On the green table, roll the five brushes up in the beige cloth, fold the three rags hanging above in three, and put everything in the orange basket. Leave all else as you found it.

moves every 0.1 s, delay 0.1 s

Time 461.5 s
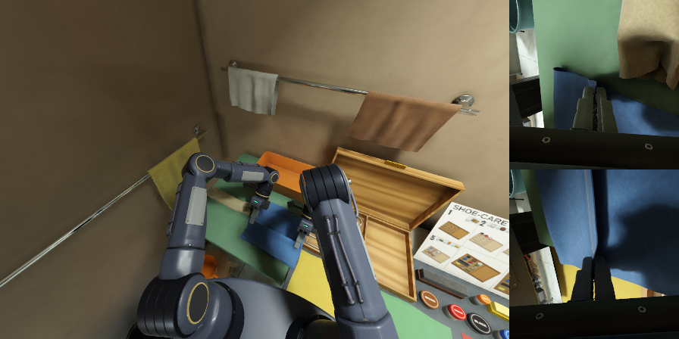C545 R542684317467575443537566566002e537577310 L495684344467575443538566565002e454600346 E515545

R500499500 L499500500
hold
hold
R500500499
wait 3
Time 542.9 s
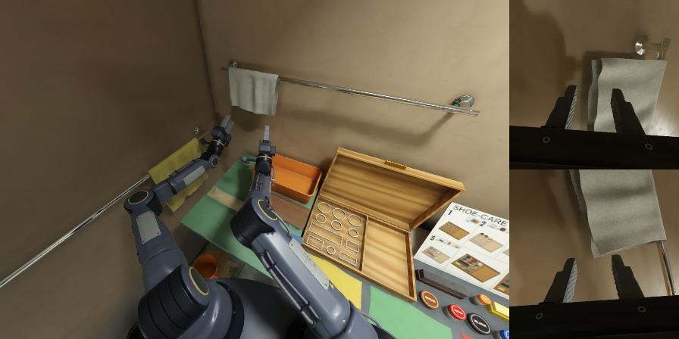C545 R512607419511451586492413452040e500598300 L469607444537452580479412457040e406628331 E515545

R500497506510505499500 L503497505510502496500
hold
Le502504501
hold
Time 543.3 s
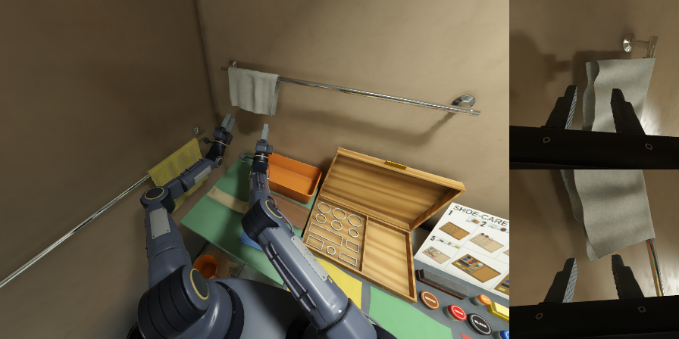C545 R512606423517439577487421440040e504608306 L469606447536439571473421446040e413631335 E515545

hold
hold
hold
R505494508 L503493508
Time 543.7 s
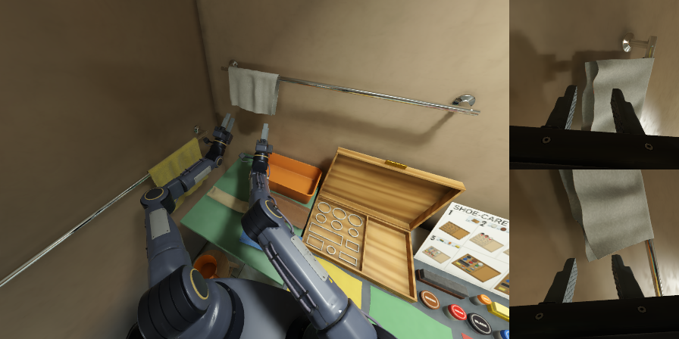C545 R512605423516439577487421440040e504607306 L469606447536439571473421446040e413631335 E515545

R508488517 L506486517
R509485519 L509483519
R507484515 L507482515
R505482510 L504481509
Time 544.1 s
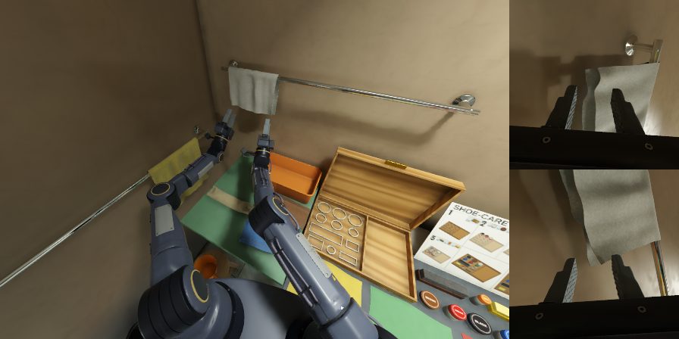C545 R514602429517439577487421440040e510609310 L471602453536439571473421446040e419628339 E515545

R504482506 L503482505
R502484502 L502485502
R502488499 L501487501
R501491498 L501490499
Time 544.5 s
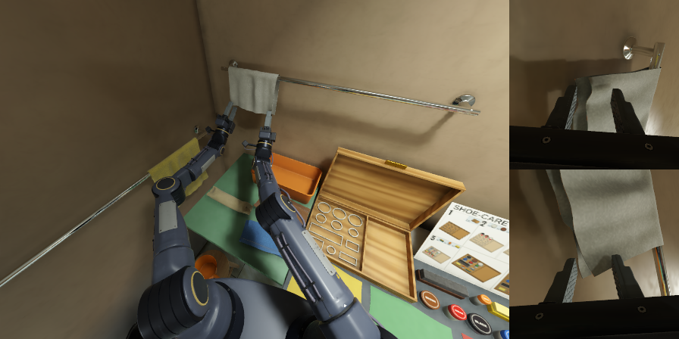C545 R515595432516439577487421440040e514608312 L472595456536439571473421446040e423624341 E515545

R501493498 L502493498
hold
hold
hold
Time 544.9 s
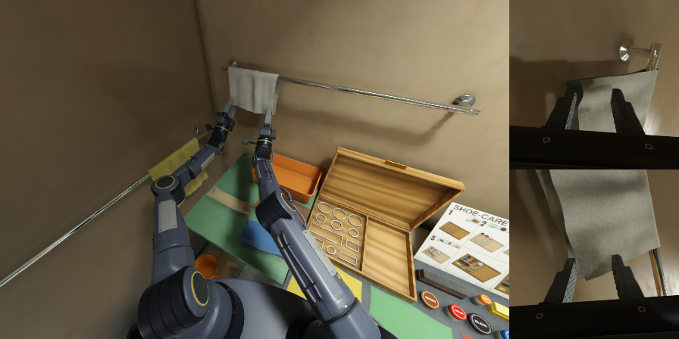C545 R515592433516439577487421440040e514606312 L472592457536439571473421446040e423622342 E515545

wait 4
R501496497501500500493 L501498498500500500493
R501495497 L501497498
hold
R501498498500500500493
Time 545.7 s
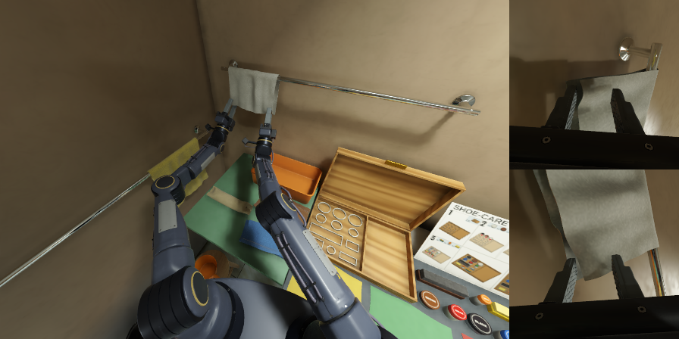C545 R515592432516438577487421440035e514606311 L472592457536439571473421446040e423622341 E515545

L501499498500500500493
R501498498500500500493 L501499498500500500493
L501499498501500500493
R501499498500500500493 L500498498501500500493
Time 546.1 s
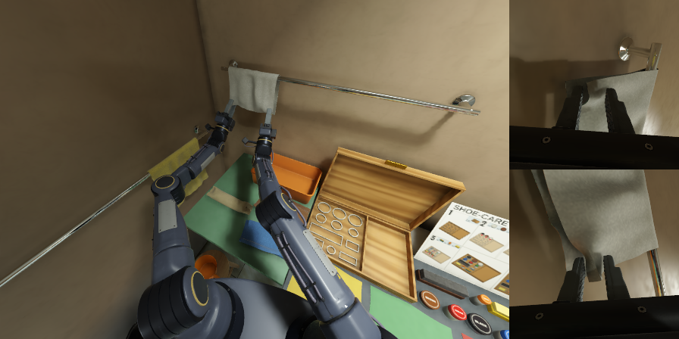C545 R515591432516438577487421440021e514606311 L472592457536439571473421446026e423622341 E515545

L501498498500500500493
R501499498500500500497 L501499498500500500493
L501499498
hold
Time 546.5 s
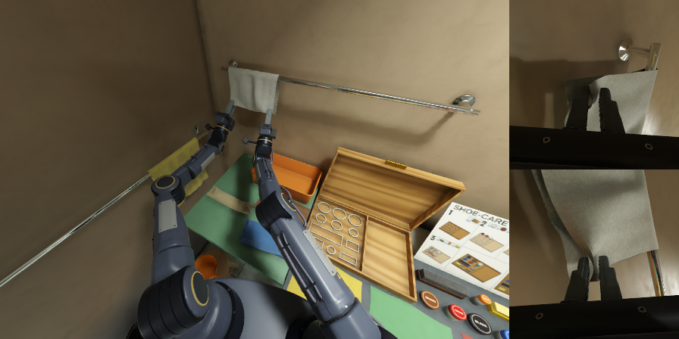C545 R515591432516438577487421440011e514606311 L472592457536439571472421445012e424622342 E515545

hold
R501499498500500500496 L501498498500500500496
hold
R501499498500500500497 L501499498500500500497
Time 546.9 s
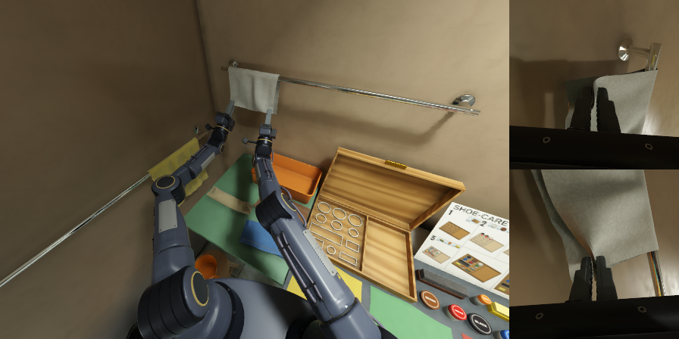C545 R515591432516439577487421440004e514606311 L472592457536439571472421445005e424622342 E515545

hold
hold
hold
hold
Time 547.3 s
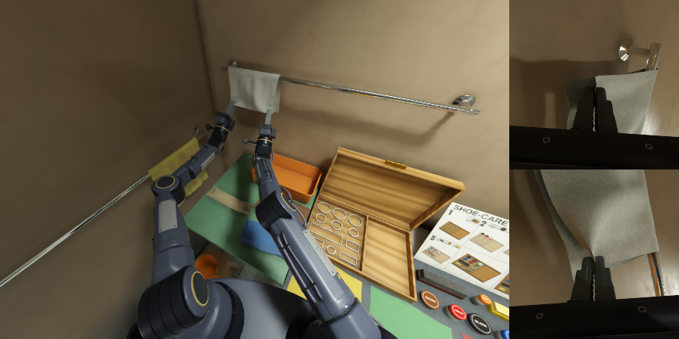C545 R515591432516439577487421440002e514606311 L472592457536439571472421445002e424622342 E515545

R501499497500500501504
R501498497
R501498497
hold
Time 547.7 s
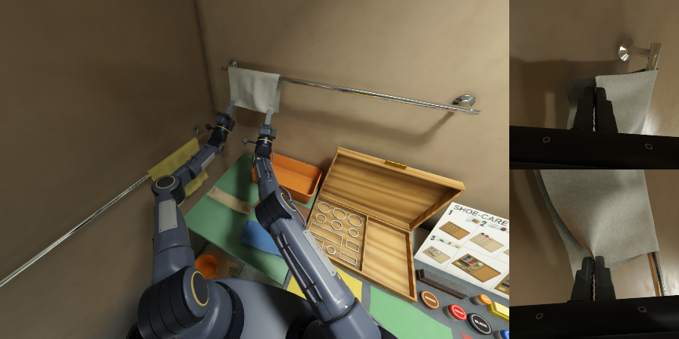C545 R515591432517439577488421440002e513605311 L472592457536439571472421445002e424622342 E515545

hold
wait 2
R497495491494496500500e483482486 L496494491494499503500e479498492
R494491482487493500500 L492490483488497505500e463493483
R492486474484492501500 L488486476485496507500e457489477
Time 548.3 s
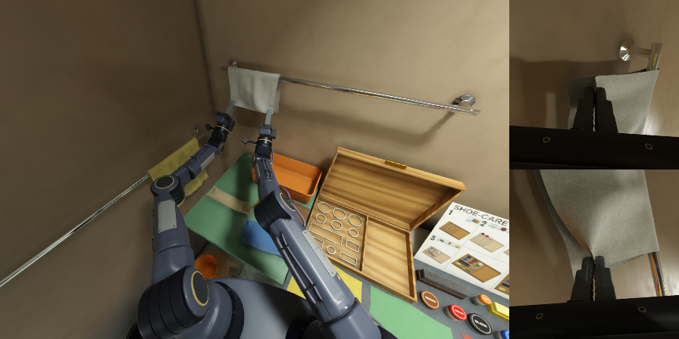C545 R515592431515441580489419442002e510603308 L472592456536442573474419448002e420622340 E515545

R493489475483492502500 L492488476485497508500
R495492478483492502500 L495489478486499507500
R494492479484492502500 L495489478486499507500e477447476
R491492477485492502500 L492491477485498507500
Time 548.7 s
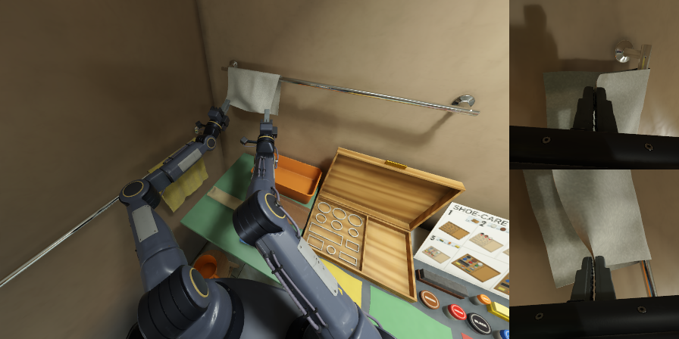C545 R511587422505462592496407462002e502582294 L468587447537462585484407466002e405615331 E515545

R489491474484492501500 L489490475485497507500
R488491473482495501500 L488491474484498507500
R489492474481499501500 L487491474483499507500
R488492472481502500500 L486491472482500507500
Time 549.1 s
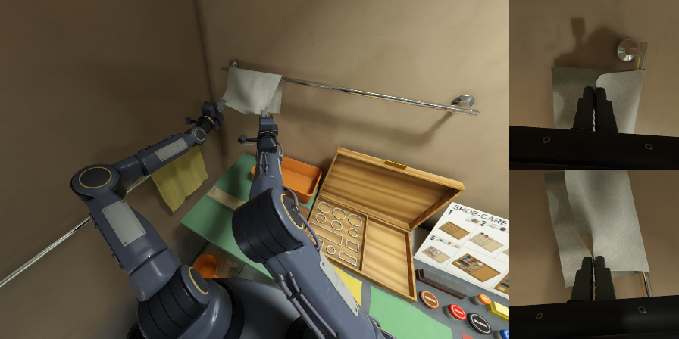C545 R507584412496485599501401485002e505564281 L463584437538485591495401486002e400584317 E515545

R488492471481503500500 L487491472482500507500
R487491470481503500500 L487491471482501508500
R487492470481503500500 L487491470482501508500
R486492469481502500500 L486491469482501508500
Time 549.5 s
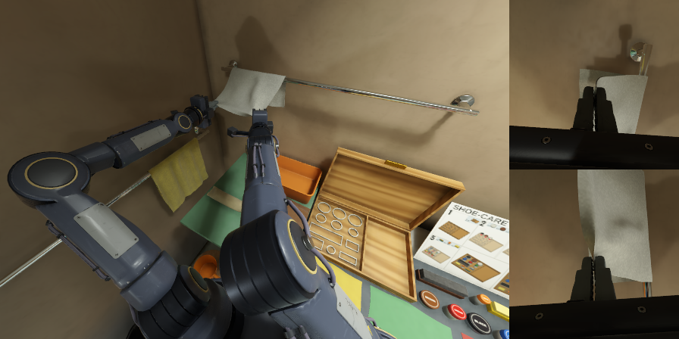C545 R501580401499513599501401513002e502557265 L457580426538513592505401512002e406562300 E515545

R486493467481503501500 L486491468483501507500
R486492465481503501500 L485491466482501508500e517477472
R485492465481503500500 L484492466482501508500
R485492464480503500500 L484491465482501508500
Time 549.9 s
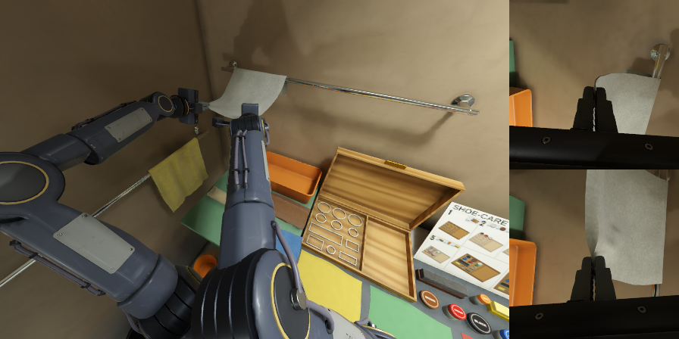C545 R495577387502539592502408539002e499557255 L451577413536540584516408537002e412551287 E515545

R485493464481503500500 L483492465483500507500
R490495474487502500500 L488494475488500505500
R497498489 L496498489
L500500498
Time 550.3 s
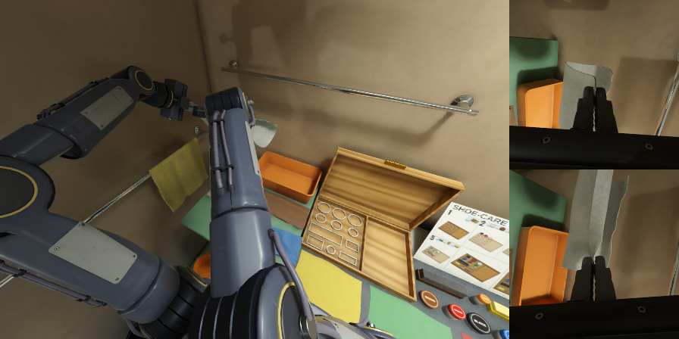C545 R489574374506560580504420560002e499555252 L444574400532561573524421556002e419545280 E515545

R501500500
hold
hold
hold
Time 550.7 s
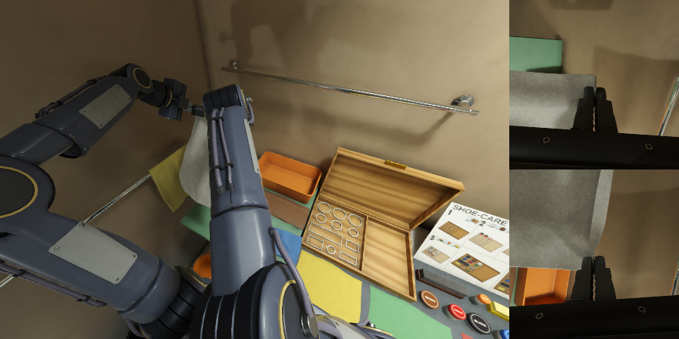C545 R489575374506561579504421561002e500555252 L444574400532562572525421557002e419545280 E515545

hold
hold
hold
hold
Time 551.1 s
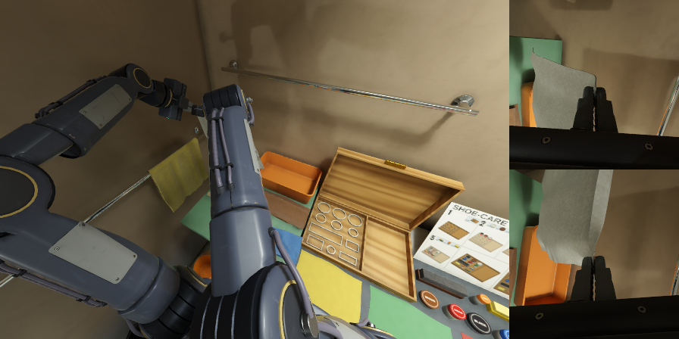C545 R489575374506561579504421561002e500555252 L444574400532562572525421557002e419545280 E515545

hold
hold
hold
hold
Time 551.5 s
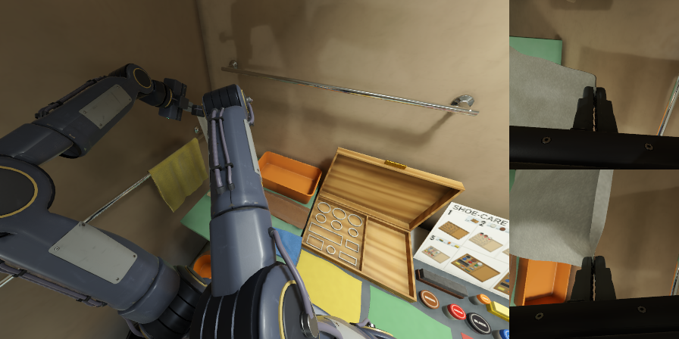C545 R489575374506561579504421561002e500555252 L444574400532562572525421557002e419545280 E515545

R501499498
hold
hold
hold
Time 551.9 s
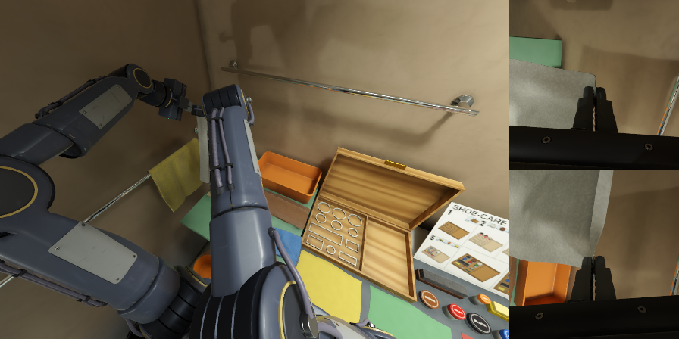C545 R489575374506561579504421561002e500555252 L444574400532562572525421557002e419545280 E515545

hold
hold
hold
hold
